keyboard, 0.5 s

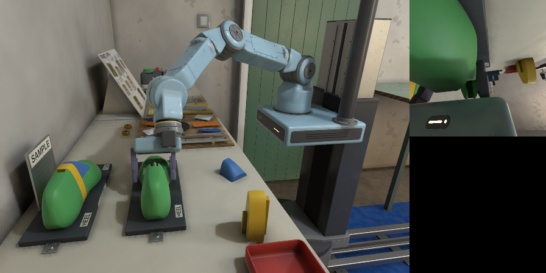R -76 301 536, 8 84 -53, 99 0 15, 72. Camera 1162, 0 36 93, 100 -1 0

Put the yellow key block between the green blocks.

> d2 r24 w5 i1 q1 x19
